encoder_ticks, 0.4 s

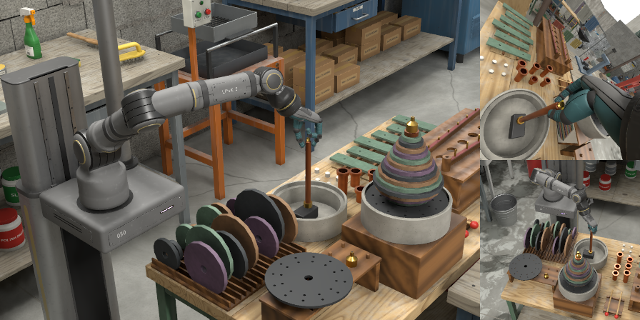R joints 10 52 83 83 -65 54 23, 454 375 237, 0 0 -100, 62 78 0, 9, tips 13 24 104, 14 54 105, 6 38 59. Torso joints 579. Base. Camera 1501 -949 1089, -62 63 -47, 73 68 -4
2158,2636,2994,2992,1307,2668,2314,9,13,24,104,14,54,105,6,38,59,579,0,0,2048

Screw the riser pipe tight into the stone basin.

2158,2636,2994,2992,1307,2668,2314,0,5,34,104,22,44,104,6,37,59,579,0,0,2048
